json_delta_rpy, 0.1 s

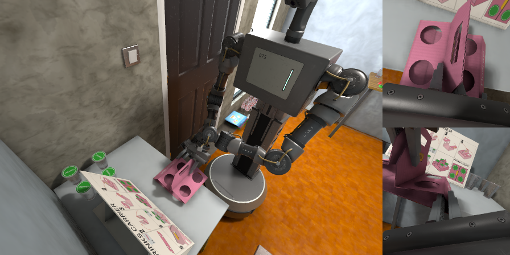R 520 -163 786, 98 18 8, 10 -80 59, 10. L 547 -58 825, 64 4 -77, 13 -99 5, 14. Base. Camera 911 279 1581, -53 -50 -69, -73 68 6

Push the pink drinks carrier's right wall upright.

{"right": {"position": {"x": -1.8, "y": 4.0, "z": -2.1}, "rotation": {"roll": 6.2, "pitch": -1.0, "yaw": 0.5}, "grip": 0.06}, "left": {"position": {"x": 0.0, "y": 0.0, "z": -3.9}, "rotation": {"roll": 0.3, "pitch": 0.4, "yaw": 0.0}}}
